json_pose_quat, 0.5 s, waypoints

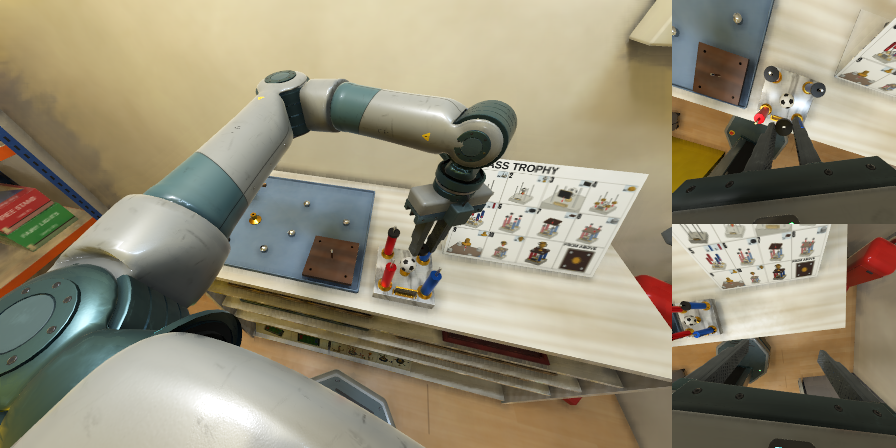R 527 -373 355, 0 0 -100, 0 -100 0, 128. L 467 0 201, -1 1 -100, 67 -75 -1, 30. Head 28 49. Camera 125 34 608, 58 31 -75, 47 -88 0
{"right": {"position": [0.527, -0.373, 0.355], "rotation": [0.000, -1.000, 0.000, 0.001], "gripper": 0.128}, "left": {"position": [0.467, 0.000, 0.201], "rotation": [0.004, -0.934, -0.357, 0.002], "gripper": 0.030}, "head": [0.485, 0.850]}

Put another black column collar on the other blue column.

{"left": {"position": [0.471, -0.044, 0.206], "rotation": [-0.001, -0.934, -0.357, 0.001], "gripper": 0.000}}
